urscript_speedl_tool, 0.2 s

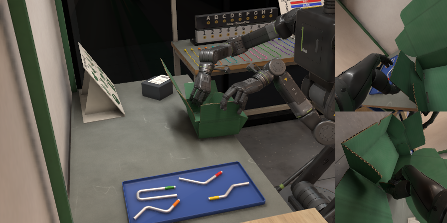R 94 745 1583, -41 91 -2, 6 1 -100, 0, tips 14 37 124, 21 49 125, 4 49 123, -12 48 120, -27 53 109. L 203 644 1309, -43 87 -24, 76 49 43, 70, tips 15 -4 124, 24 -89 125, 6 -89 125, -10 -40 66, -22 -39 60. Base. Camera 1646, -3 44 90, 100 6 0

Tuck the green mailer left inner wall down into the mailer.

speedl(in_tool([0.000, 0.000, 0.000, 0.00, 0.00, 0.00]), a=5) # right
rq_move(253) # right
set_thumb([0.000, 0.000, 0.000]) # right
set_index([0.000, 0.000, 0.000]) # right
set_middle([0.000, 0.000, 0.000]) # right
set_ring([0.000, 0.000, 0.000]) # right
set_little([0.000, 0.000, 0.000]) # right
speedl(in_tool([-0.007, -0.015, -0.025, -0.09, 0.07, 0.11]), a=5) # left
rq_move(65) # left
set_thumb([-0.001, 0.012, 0.000]) # left
set_index([0.000, -0.010, 0.000]) # left
set_middle([0.000, -0.006, 0.000]) # left
set_ring([0.000, 0.000, 0.000]) # left
set_little([0.000, 0.000, 0.000]) # left
set_base([0.000, 0.000, 0.00])
